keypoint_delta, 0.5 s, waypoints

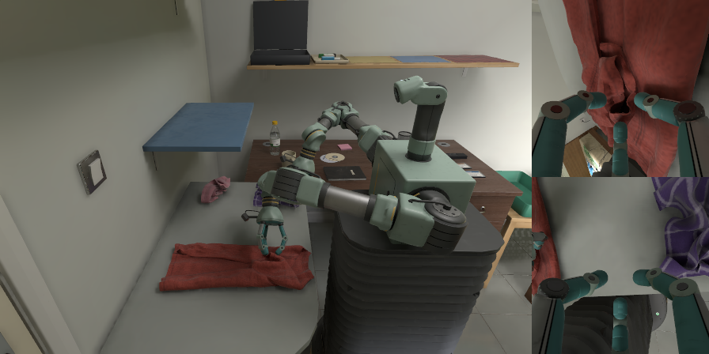R 107 654 1063, -31 91 -29, 67 42 61, 35, tips 0 -26 146, 22 13 146, -22 13 147. L 0 720 793, -3 70 -71, -40 64 65, 39, tips 0 27 146, 24 -13 146, -24 -14 147. Base. Camera 1543, -1 48 88, 100 2 0

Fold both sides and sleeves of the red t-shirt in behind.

R500500500497498497503502503t500500500i500500500m500500500 L501464507501504510498515512t500500500i500500500m500500500 B500500500
